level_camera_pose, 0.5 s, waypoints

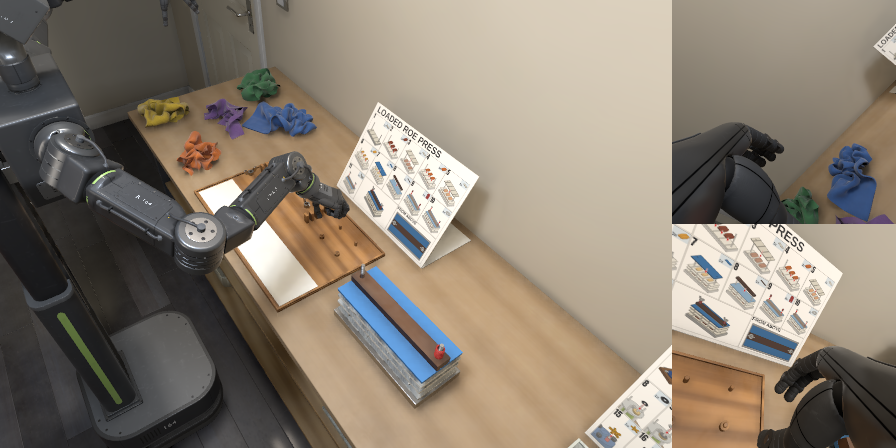R -14 901 923, -1 100 5, 99 0 10, 36, tips 13 15 105, 20 64 105, 5 64 105, -8 34 55, -18 33 50. L -459 630 1486, 17 98 9, -87 20 -46, 81, tips 13 10 103, 18 -89 104, 3 -90 105, -11 -90 102, -24 -88 86. Base. Camera 1082, 0 71 70, 100 0 0
R497725481499600505599500510036t500500500i500500500m500500500r500500500l500500500 L385657621517598509413520454081t500500500i500500500m500500500r500500500l500500500 B500500500

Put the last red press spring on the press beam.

R475738527499600503591499541036l500500499 L385657622518598509413520454081
